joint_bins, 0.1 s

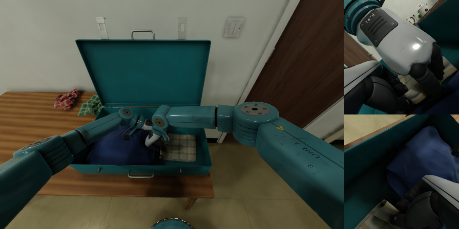R joints 83 -1 -103 68 86 -59 -19, 453 57 31, -1 -38 -93, 1 93 -38, 1, tips 15 33 125, 21 49 125, 4 50 125. L joints 63 25 -73 60 124 -54 -87, 524 47 33, -1 -38 -93, 2 93 -38, 0, tips 15 -36 126, 22 -51 126, 4 -51 127. Torso joints 284. Base. Head 0 46. Camera 158 0 581, 70 0 -72, 0 -100 0

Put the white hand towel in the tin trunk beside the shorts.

128 128 129 128 128 129 128 0 128 128 128 128 128 128 128 128 128 129 130 128 130 128 128 130 0 128 128 128 128 128 128 128 128 128 128 128 128 128 128 128
